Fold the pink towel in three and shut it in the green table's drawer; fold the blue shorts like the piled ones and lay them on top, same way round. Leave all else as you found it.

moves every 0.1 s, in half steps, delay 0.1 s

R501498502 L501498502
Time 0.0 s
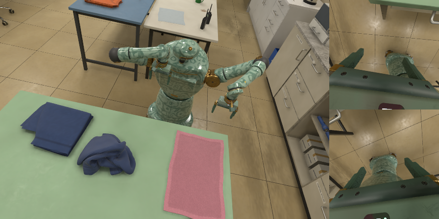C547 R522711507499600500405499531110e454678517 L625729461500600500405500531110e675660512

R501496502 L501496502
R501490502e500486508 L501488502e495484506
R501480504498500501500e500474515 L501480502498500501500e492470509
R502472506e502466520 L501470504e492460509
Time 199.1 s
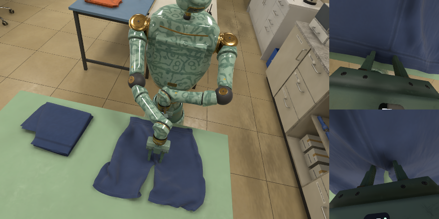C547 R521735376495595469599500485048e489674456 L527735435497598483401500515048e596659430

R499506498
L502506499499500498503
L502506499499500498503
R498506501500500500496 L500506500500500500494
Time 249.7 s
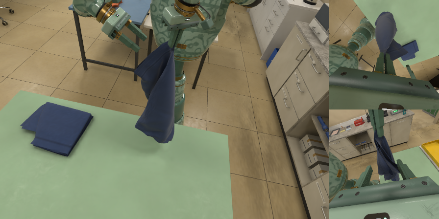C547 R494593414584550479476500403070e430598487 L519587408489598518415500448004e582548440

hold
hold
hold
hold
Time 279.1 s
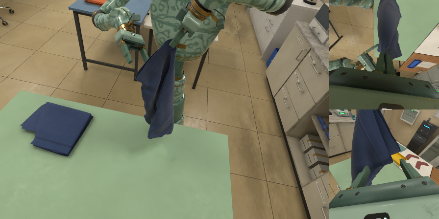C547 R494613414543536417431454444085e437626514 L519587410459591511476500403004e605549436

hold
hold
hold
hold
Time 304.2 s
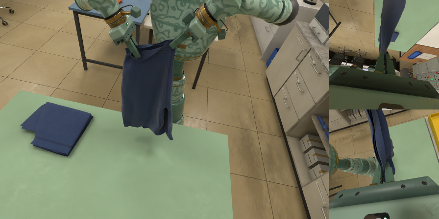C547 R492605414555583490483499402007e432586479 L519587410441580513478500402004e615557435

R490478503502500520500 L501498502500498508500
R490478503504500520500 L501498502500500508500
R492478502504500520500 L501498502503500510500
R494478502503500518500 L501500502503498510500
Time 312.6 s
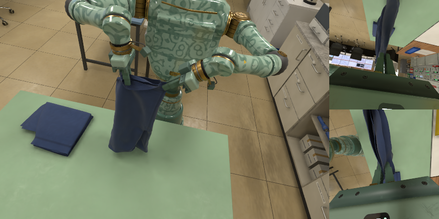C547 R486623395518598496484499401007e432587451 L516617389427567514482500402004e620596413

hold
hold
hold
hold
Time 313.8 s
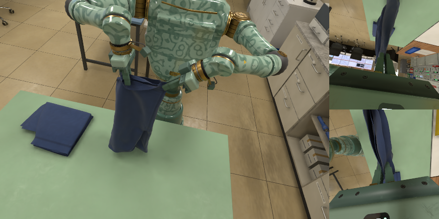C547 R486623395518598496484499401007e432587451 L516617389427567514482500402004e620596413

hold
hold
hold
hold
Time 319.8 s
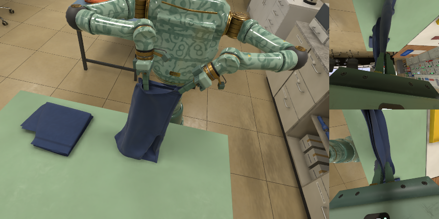C547 R503638407514596477484480403007e431595451 L535633403431572495485479403004e643594422

hold
L502498499
hold
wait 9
R503502512502500499500 L503502512502500499500e501486502
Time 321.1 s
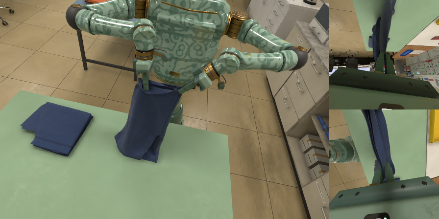C547 R502639407514596477484480403007e431595451 L535633403431572495485479403004e643594422

R507506525504500501500 L509506522506500498500e501474504
R509506531506500500500 L510506528508500498500e505470509
R509506531508500500500 L510506528508500498500e504472507
R509508531508500500500 L510506526506500498500e504476507
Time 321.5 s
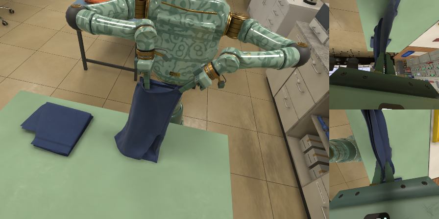C547 R504640411514597480484482403007e431595451 L536635407432573498485483403004e644589423

R508508529508500498500 L510508526506500498500e504478507
R508508529508500498500 L510506528508500498500e504478507
R509506531508500500500 L510506528508498498500e500480506
R509506531506500500500 L510508526508498498500e500478506
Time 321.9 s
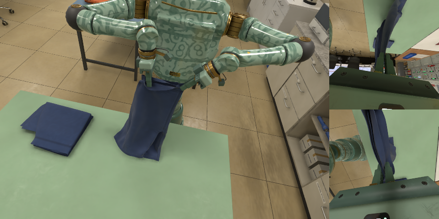C547 R506642417515598486484488402007e431596451 L538637413432574502485488402004e645585425

R508508529506500500500 L510508526508500498500e502482506
R505512526508500498500 L507510525506500498500e497490503
R505516524508500498500 L504516522506500498500e498492501
R502518522506500500500 L504518520506500498500e496494499
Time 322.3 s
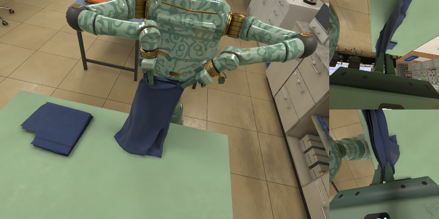C547 R508644423516598491484493401007e431596451 L539639418433574505485494401004e646581426

R502518520506500500500 L504518520506500498500e496494499
R504518520506500498500 L504518522506500500500e496498499
R502516522506500498500 L504518520506500500500e496494499
R502516522506500500500 L504518520506500498500e493494498
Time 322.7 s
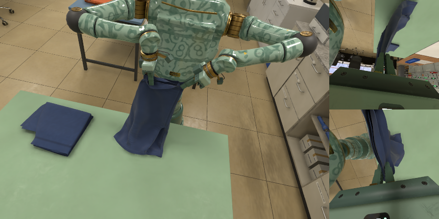C547 R508648427517598495484498401007e430599451 L540643423434574509485498401004e645580426

R502518520506500500500 L504518522506500498500e493496498
R504518520506500498500 L504518520506500498500e495496497
R502518522506500498500 L504518520508500498500e493498496
R502518522506500500500 L504518520508500498500e493498496
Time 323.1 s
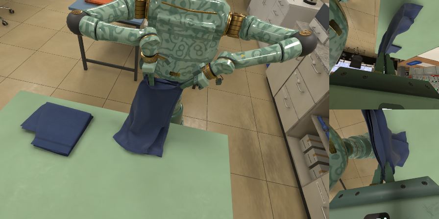C547 R509653432518598500484502401007e430601451 L540647427434574512485503401004e644579425

R502516520506500500500 L504516520506500498500e491498497
R501510512 L503510512e493500498
R501502504502500499500 Le500498500
hold
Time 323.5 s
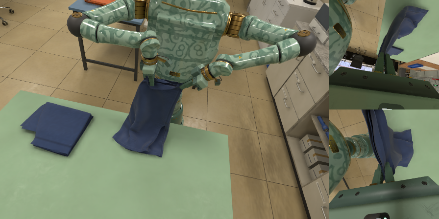C547 R509656435518598503484506401007e430603452 L541651430435574515485507401004e642579424

hold
hold
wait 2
R498482501500490500500 L498484501
R495466497501480498500 L495468497502500501500
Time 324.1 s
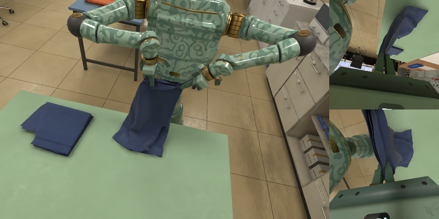C547 R509656435518598504485507401007e430604451 L541650430435574515485507401004e642579424

R494460495501476498500 L495460497
R495460497502476499500 L495460497
R497460497502476499500 L493460496502500499500
R497460497501478498500 L493462496
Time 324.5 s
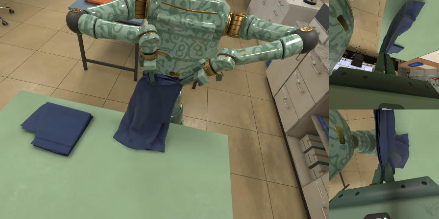C547 R508647434518598508503507400007e430599451 L540642429435574516485508401004e643576426

R495460497501478498500 L493462498
R494460495501476498500 L493462496502500501500
R493462492501476498500 L491462492
R492462488501478498500 L490462486
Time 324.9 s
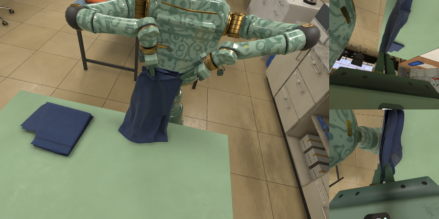C547 R507639433519598512520508402007e430595451 L538634428435574517485509402004e643574427

R492460486499478498500 L489462484
R489462484500476500500 L489462484
R489462484500476500500 L489460484
R492460486501478498500 L490462486
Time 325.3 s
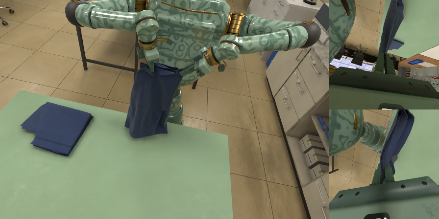C547 R505631430517597515537507407007e431591451 L536626425435574517485509402004e642571427

R492460486501478498500 L489462484
R489464483499478498500 L489464483
R485472471498486499500 L486472473498500501500
R484482459496496501500 L484482459496500499500
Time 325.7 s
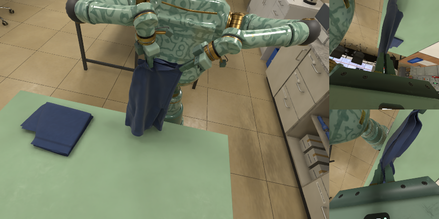C547 R503623426516597517551506414007e432587450 L533618421435574517485509402004e640569427

R483488451494500502500 L483488451496500499500
R483488451494500502500 L483490451496500501500
R482486453494500502500 L484490453494500502500
R482486453 L485488455494500502500
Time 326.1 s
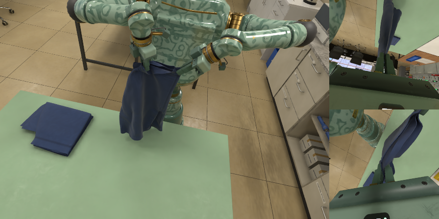C547 R499621415516598514552504415007e434586449 L530616410435574515484506401004e635569424

R482486453494500502500 L484488453494498500500
R484488453494500502500 L484488453
R483488451494500502500 L484486453496500501500
R483488455 L487488456494500502500
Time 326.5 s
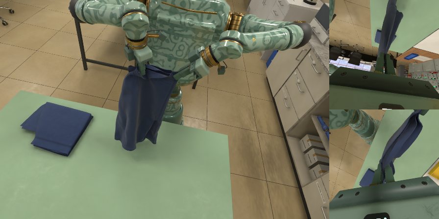C547 R496618405515598511552502414007e437585447 L526613400434574513484503401004e630570421

R490490474496500501500 L492494473
L498496492
hold
hold
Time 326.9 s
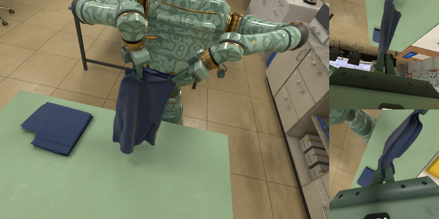C547 R494617400515598509552500414007e439584445 L524612395434574511484500401004e626571420

hold
hold
hold
hold
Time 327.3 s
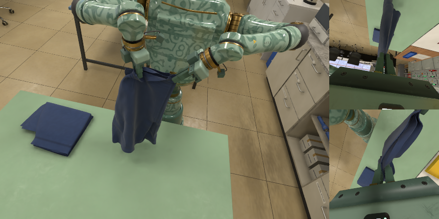C547 R494617400515599509551500414007e439584445 L524612395434574511484500401004e626571420

hold
hold
hold
hold
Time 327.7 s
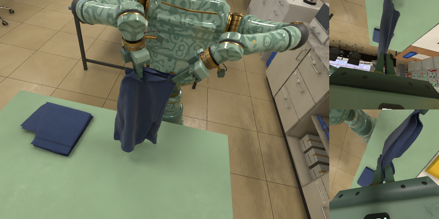C547 R494617400515599509551500414007e439584445 L524612395434574511484500401004e626571420

hold
hold
hold
hold
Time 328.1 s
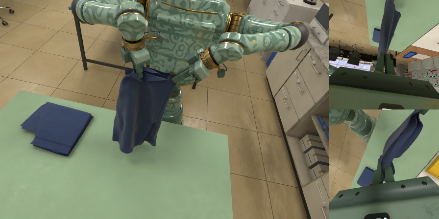C547 R494617400515599509551500414007e439584445 L524612395434574511484500401004e626571420

hold
hold
hold
hold
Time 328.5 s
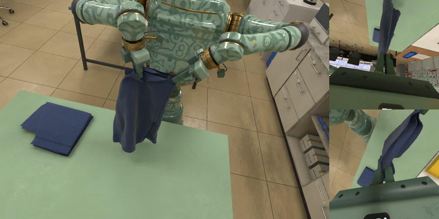C547 R494617400515599509551500414007e439584445 L524612395434574511484500401004e626571420

hold
hold
hold
hold
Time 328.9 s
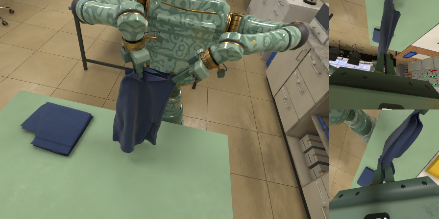C547 R494617400515599509551500414007e439584445 L524612395434574511484500401004e626571420

hold
hold
hold
hold
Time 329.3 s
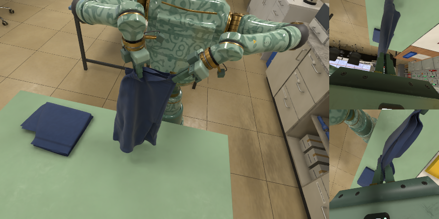C547 R494617400515599509551500414007e439584445 L524612395434574511484500401004e626571420

hold
hold
hold
hold
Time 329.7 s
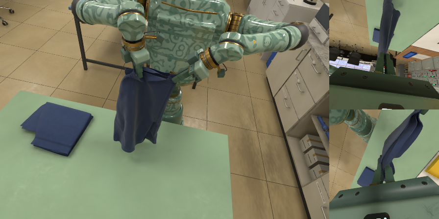C547 R494617400515599509551500414007e439584445 L524612395434574511484500401004e626571420

hold
hold
hold
hold
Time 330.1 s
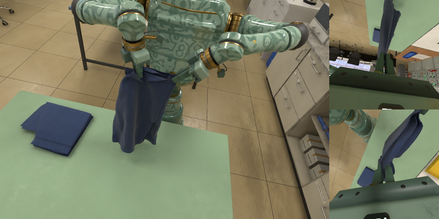C547 R494617400515599509551500414007e439584445 L524612395434574511484500401004e626571420

hold
hold
hold
hold
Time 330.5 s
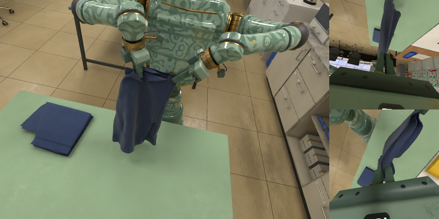C547 R494617400515599509551500414007e439584445 L524612395434574511484500401004e626571420

hold
hold
hold
hold
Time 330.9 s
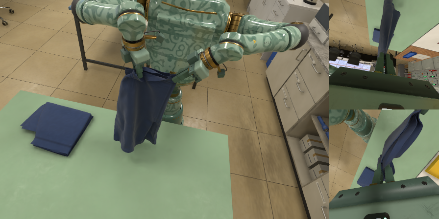C547 R494617400515599509551500414007e439584445 L524612395434574511484500401004e626571420

R498498499 L499500498
R491500478494500500500 L494500479494500500500
R485502456488500501500e513518486 L488502458488500501500
R482502445486500502500 L484502446486500502500
R481502443486500502500 L484504444484500503500
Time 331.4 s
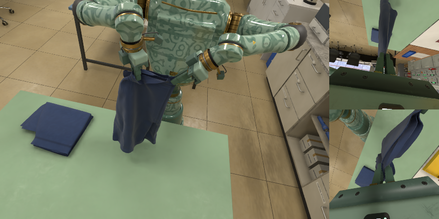C547 R492617395514599505551497414007e440586444 L523612390433574508484496401004e624572419

R482502445485500505500 L484502446484498503500
R482500447485500505500 L485502448484498503500
R482500445484500503500 L484502446484498503500
R482502445484498503500 L484504446484500501500e469508493
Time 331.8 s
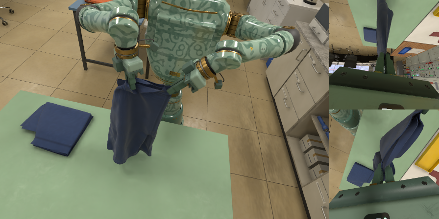C547 R488618383513599495551489415007e444589441 L519613378432573500484486402004e618574416

R481502443484500503500 L484502446484500501500e467506493
R482500445484500503500 L484500446484500503500
R482500445484500503500 L484500446484498503500
R482500445484500503500 L485502448484498503500
